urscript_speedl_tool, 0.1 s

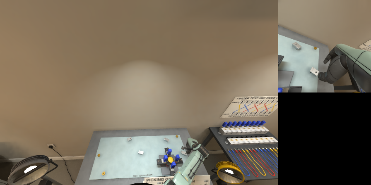R 427 930 417, -1 100 -1, 36 1 93, 24, tips 20 26 148, 20 87 149, 8 52 89, -13 48 80. Base. Camera 1070, 0 60 80, 100 0 0

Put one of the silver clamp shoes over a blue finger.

speedl(in_tool([-0.007, 0.008, 0.167, 0.04, 0.01, 0.07]), a=5)
rq_move(203)
set_thumb([0.000, 0.000, 0.000])
set_index([0.000, 0.000, 0.000])
set_middle([0.000, 0.000, 0.000])
set_ring([0.000, 0.000, 0.000])
set_base([0.000, 0.000, 0.00])
